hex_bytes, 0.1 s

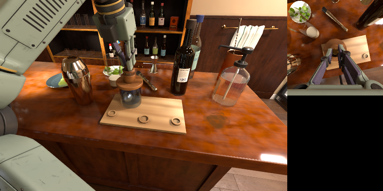R -54 157 390, 12 94 32, 93 0 -36, 16. Base. Head 8 37. Camera 342, 0 60 80, 100 0 0

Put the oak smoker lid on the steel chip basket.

7FC80180D800800800C1E800800800800800
